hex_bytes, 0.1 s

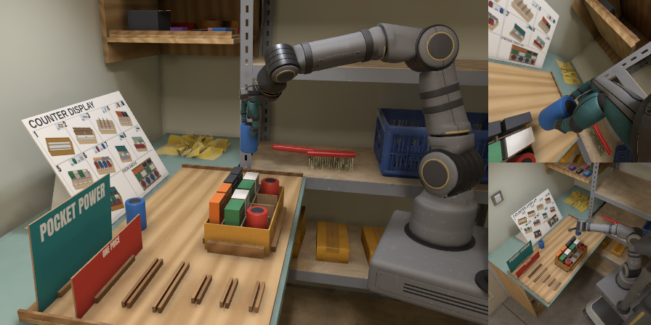R 14 244 991, -7 99 15, -37 -17 91, 27, tips 13 12 105, 13 64 105, 6 38 53. Base. Camera 461, 0 32 95, 100 -1 0

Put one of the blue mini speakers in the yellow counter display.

7F36D180E7FE7F4823DC3800800800800800800800800800800800800
